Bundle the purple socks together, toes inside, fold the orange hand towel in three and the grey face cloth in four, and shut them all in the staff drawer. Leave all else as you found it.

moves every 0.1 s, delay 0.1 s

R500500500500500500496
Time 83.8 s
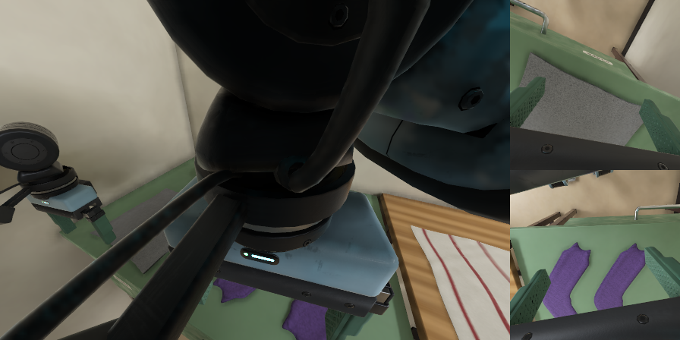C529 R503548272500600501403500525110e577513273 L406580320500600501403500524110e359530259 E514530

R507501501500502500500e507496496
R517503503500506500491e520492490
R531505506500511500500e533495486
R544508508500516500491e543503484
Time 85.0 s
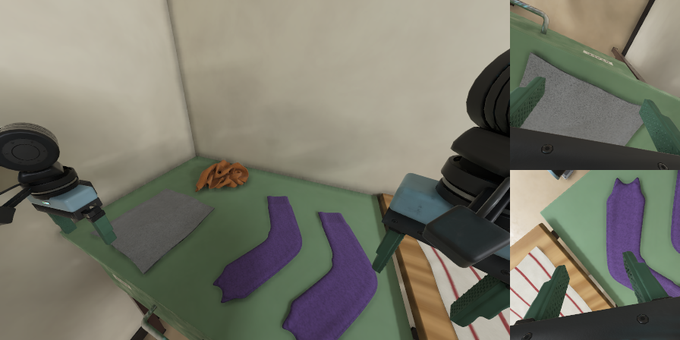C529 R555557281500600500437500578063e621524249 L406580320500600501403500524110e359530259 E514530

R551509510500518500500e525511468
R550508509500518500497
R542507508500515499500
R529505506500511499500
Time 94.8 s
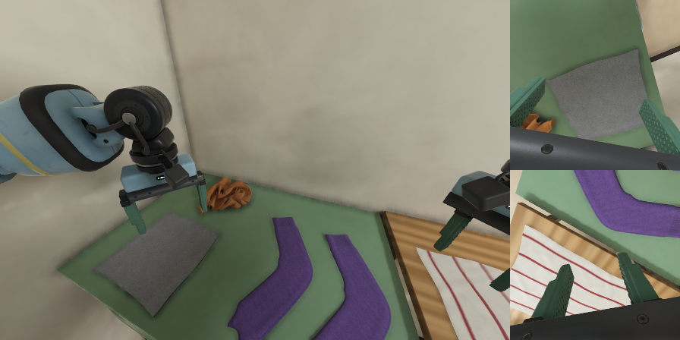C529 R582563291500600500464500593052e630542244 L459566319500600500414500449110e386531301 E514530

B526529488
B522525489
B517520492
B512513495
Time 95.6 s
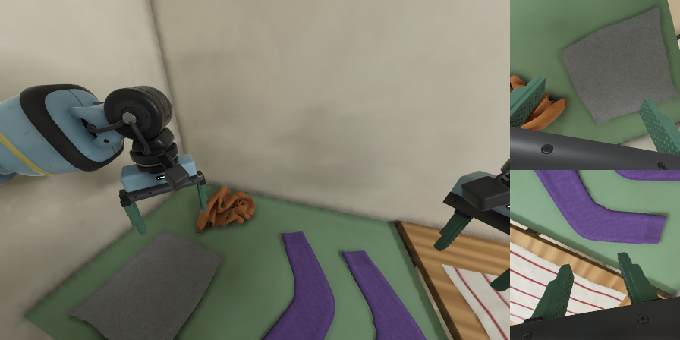C529 R582563291500600500464500593052e631542243 L459566319500600500414500449110e387531298 E514530

hold
hold
hold
hold
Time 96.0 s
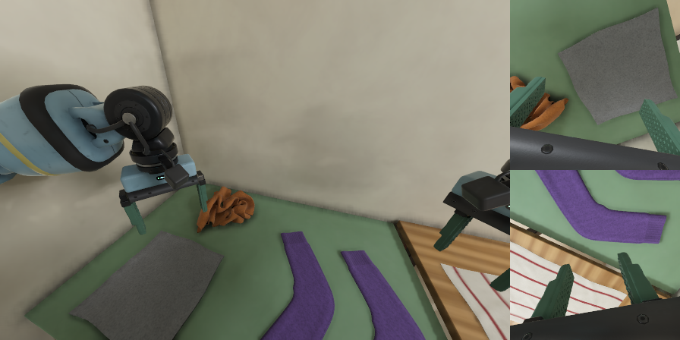C529 R582563291500600500464500593052e631542243 L459566319500600500414500449110e387531298 E514530

E496502
E479513
E457526
E443534
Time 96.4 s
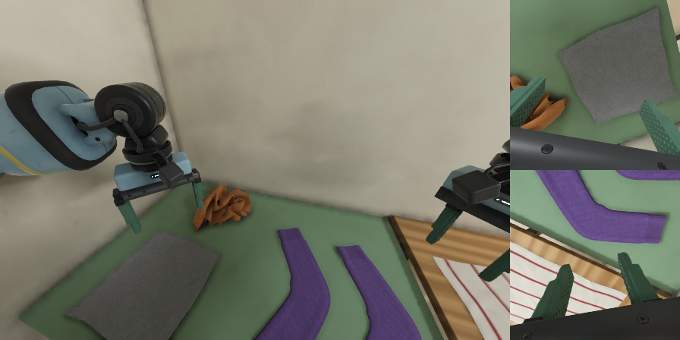C532 R577562297500600500458500591052e630541252 L453566316500600500418500443110e383530290 E510532

E451530
hold
hold
hold
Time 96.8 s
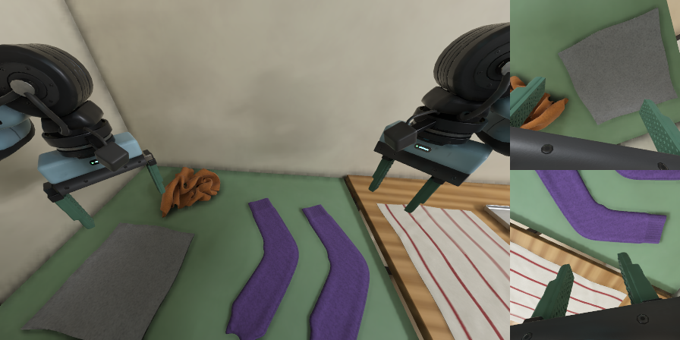C538 R565560309500600500443500582052e625539274 L439564308500600500429500430110e374528271 E500538

hold
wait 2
R499501501 L501501499500500500496
R492504506500501500500e496497504 L507504495
R483509512e490492509 L514508491500499500493
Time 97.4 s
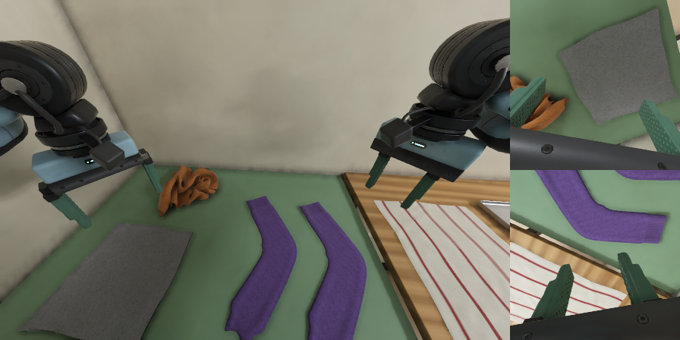C538 R564560310500600500443500582052e624538276 L439564307500600500429500430106e375528271 E500538

R473515519500502500500e483485514 L522513486500498500500
R466519525500503500500e477483518 L528517481500497500492
R463521528500504500500e471489522 L530519479500497499500
R462521528500504500500 L531519479500497499493
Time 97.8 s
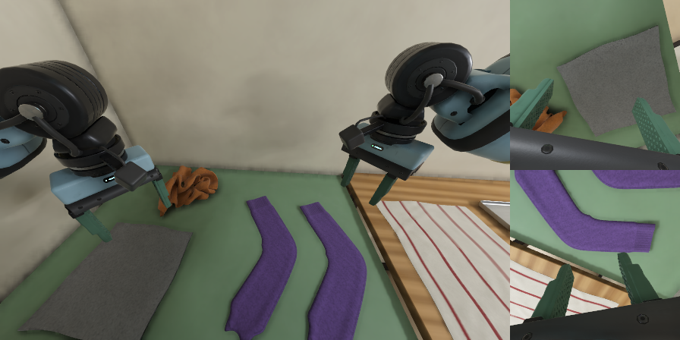C538 R552567319500600499446501584052e614533283 L449570300500600500431500427091e379528276 E500538

R463521528500503500500 L531519479500497499500
R463521528500503500500 L532518479500497499493
R462521528500503500500 L532518479500497499500
R461522528500503500500 L532519478500497500492e527499521
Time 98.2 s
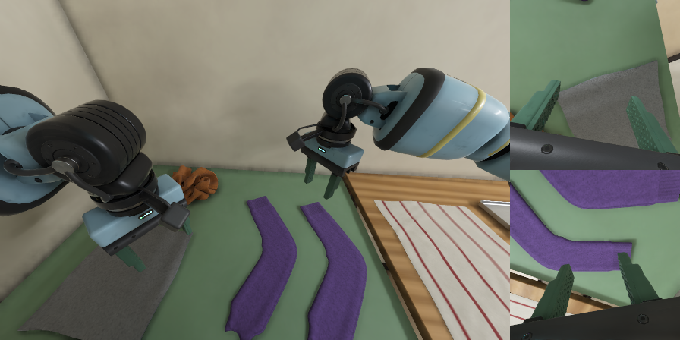C538 R536576331501600498451502587052e598535294 L463578291501600501435501424077e388529284 E500538

R462522528500503501500 L530519479500498500500e530499520
R462522528501503501500 L531518479501498499493e532501520
R463522527501503500500 L531518479500497499500e534502519
R462520527501503500500 L531518479500497499492
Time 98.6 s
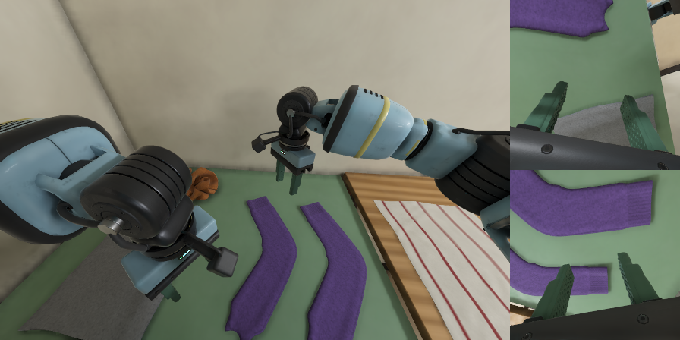C538 R520586343501600498454502589052e579539300 L477587282501600501438502422062e402529293 E500538

R463524527500504500500 L530521480500497499500
R467523525500504500500 L527520482500497499500
R474527519 L521524486
R481530513501502501500 L515528490500499500500
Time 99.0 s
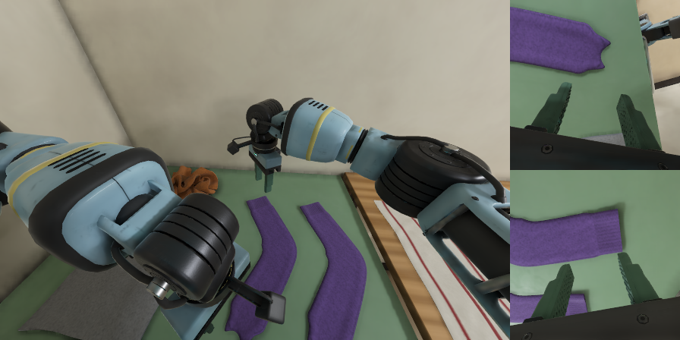C538 R506595354501600497459503591052e558544301 L489595274501600501441502419054e418533299 E500538

R490534507 L508532494500499500500
R496534503500501500500 L503532498501499499497e507518503
R498528501 L501527499500499499497e502514502
R499518500 L500518500
